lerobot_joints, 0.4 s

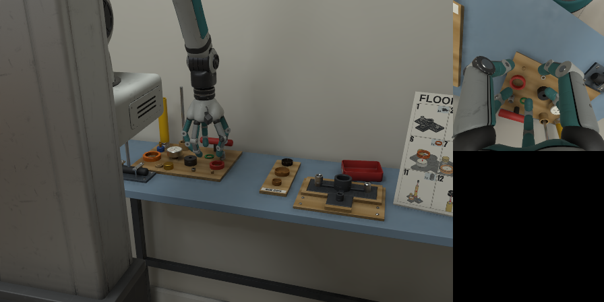R joints 5 55 98 -1 27 -63, 590 -44 853, 0 -1 -100, 52 86 0, 72, tips 0 -51 147, 38 -13 147, 24 33 147, -23 33 147, -38 -12 147. Torso joints 810. Base. Camera -592 -443 1356, 89 26 -38, 27 -96 -2
{"j1.pos": 4.7, "j2.pos": 54.8, "j3.pos": 98.2, "j4.pos": -0.7, "j5.pos": 26.8, "j6.pos": -62.9, "grip.pos": 46, "thumb_x.pos": 0.0, "thumb_y.pos": -50.9, "thumb_z.pos": 146.9, "index_x.pos": 38.3, "index_y.pos": -12.5, "index_z.pos": 146.9, "middle_x.pos": 23.9, "middle_y.pos": 33.3, "middle_z.pos": 147.1, "ring_x.pos": -23.5, "ring_y.pos": 32.7, "ring_z.pos": 146.9, "little_x.pos": -38.2, "little_y.pos": -12.2, "little_z.pos": 146.9, "t1.pos": 809.8, "forward.pos": 0.0, "left.pos": 0.0, "turn_left.pos": 0.0}

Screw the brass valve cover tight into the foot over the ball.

{"j1.pos": -6.5, "j2.pos": 57.3, "j3.pos": 95.6, "j4.pos": 0.1, "j5.pos": 27.1, "j6.pos": -54.2, "grip.pos": 29, "thumb_x.pos": 0.0, "thumb_y.pos": -33.2, "thumb_z.pos": 147.0, "index_x.pos": 25.8, "index_y.pos": -8.3, "index_z.pos": 147.1, "middle_x.pos": 15.7, "middle_y.pos": 22.4, "middle_z.pos": 147.2, "ring_x.pos": -16.8, "ring_y.pos": 22.6, "ring_z.pos": 147.0, "little_x.pos": -25.8, "little_y.pos": -8.6, "little_z.pos": 147.1, "t1.pos": 809.8, "forward.pos": 0.0, "left.pos": 0.0, "turn_left.pos": 0.0}
